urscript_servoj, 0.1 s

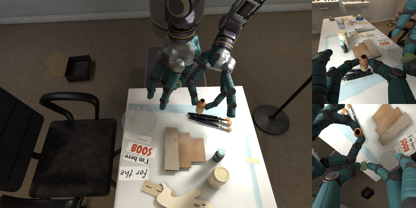R joints 9 56 31 100 118 -53 -74, 673 -21 191, 1 0 -100, 69 -73 0, 20, tips 0 -26 231, 37 125 232, 0 22 233, -37 125 232. L joints 13 62 0 124 -23 -60 64, 735 79 128, 79 -35 -50, -41 -91 0, 26, tips 0 29 231, 37 -124 232, 0 -25 233, -37 -124 232. Torso joints 180. Camera 1168 -69 808, -53 -6 -84, -2 100 -6
servoj([0.1618, 0.9791, 0.5409, 1.7412, 2.0559, -0.9259, -1.2833]) # right
rq_move(230) # right
set_thumb([0.000, -0.026, 0.231]) # right
set_index([0.037, 0.125, 0.232]) # right
set_middle([0.000, 0.022, 0.233]) # right
set_ring([-0.037, 0.125, 0.232]) # right
servoj([0.2279, 1.0824, 0.0016, 2.1688, -0.3957, -1.0401, 1.1144]) # left
rq_move(222) # left
set_thumb([0.000, 0.029, 0.231]) # left
set_index([0.037, -0.124, 0.232]) # left
set_middle([0.000, -0.025, 0.233]) # left
set_ring([-0.037, -0.124, 0.232]) # left
set_torso([0.180])

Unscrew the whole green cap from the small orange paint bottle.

servoj([0.1758, 0.9253, 0.4828, 1.8204, 2.0797, -0.8535, -0.9723]) # right
rq_move(249) # right
set_thumb([0.000, -0.006, 0.223]) # right
set_middle([0.000, -0.007, 0.220]) # right
servoj([0.2272, 1.0818, 0.0016, 2.1697, -0.3932, -1.0400, 1.1138]) # left
rq_move(240) # left
set_thumb([0.000, 0.010, 0.223]) # left
set_index([0.037, -0.125, 0.232]) # left
set_middle([0.000, 0.005, 0.221]) # left
set_ring([-0.037, -0.125, 0.232]) # left
